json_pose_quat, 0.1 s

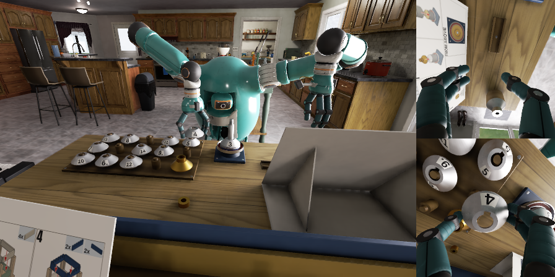R 434 -24 109, -1 1 -100, -75 66 2, 77, tips 0 -49 146, 12 45 147, -12 45 147. L 415 398 204, 0 -1 -100, -95 -30 0, 57, tips 0 37 146, 12 -37 147, -12 -37 147. Base. Camera 1119 260 423, -86 -28 -42, -31 95 0
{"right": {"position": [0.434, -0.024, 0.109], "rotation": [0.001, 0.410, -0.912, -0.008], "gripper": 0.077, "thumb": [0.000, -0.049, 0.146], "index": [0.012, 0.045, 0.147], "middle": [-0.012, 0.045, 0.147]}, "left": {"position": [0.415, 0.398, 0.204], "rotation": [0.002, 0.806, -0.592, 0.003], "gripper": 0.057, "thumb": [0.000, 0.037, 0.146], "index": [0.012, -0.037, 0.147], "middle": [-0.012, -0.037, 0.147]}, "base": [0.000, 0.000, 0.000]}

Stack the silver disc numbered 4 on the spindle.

{"right": {"position": [0.420, 0.008, 0.148], "rotation": [0.000, 0.363, -0.932, -0.008], "gripper": 0.062, "thumb": [0.000, -0.040, 0.145], "index": [0.012, 0.036, 0.147], "middle": [-0.012, 0.037, 0.147]}, "left": {"index": [0.012, -0.036, 0.147]}}
